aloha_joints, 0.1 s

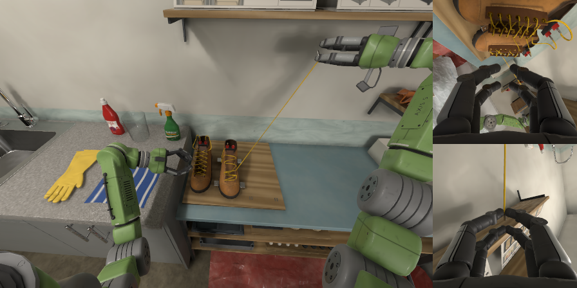R joints 32 43 70 27 111 -108 -75, 659 -262 614, 68 72 -15, -65 68 32, 0, tips 18 -8 146, 18 8 146, -18 6 147, -18 -4 147. L joints 22 13 19 99 121 -137 -129, 546 154 230, 34 -83 -45, 83 4 55, 14, tips 19 15 146, 18 -15 147, -18 -15 147, -18 15 146. Torso joints 675. Base. Camera 116 14 730, 74 4 -67, 6 -100 1
[0.392, 0.224, 0.328, 1.735, 2.109, -2.394, -2.249, 0.11, 0.019, 0.015, 0.146, 0.018, -0.015, 0.147, -0.018, -0.015, 0.147, -0.018, 0.015, 0.146, 0.558, 0.758, 1.221, 0.464, 1.933, -1.889, -1.312, 0.00, 0.018, -0.008, 0.146, 0.018, 0.008, 0.146, -0.018, 0.006, 0.147, -0.018, -0.004, 0.147, 0.675, 0.000, 0.000, 0.000]

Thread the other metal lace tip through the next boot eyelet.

[0.393, 0.222, 0.326, 1.738, 2.105, -2.387, -2.261, 0.12, 0.019, 0.016, 0.147, 0.018, -0.015, 0.147, -0.018, -0.015, 0.147, -0.018, 0.016, 0.146, 0.559, 0.758, 1.222, 0.464, 1.934, -1.889, -1.312, 0.00, 0.018, 0.006, 0.139, 0.018, -0.013, 0.135, -0.018, -0.018, 0.134, -0.018, 0.020, 0.134, 0.675, 0.000, 0.000, 0.000]
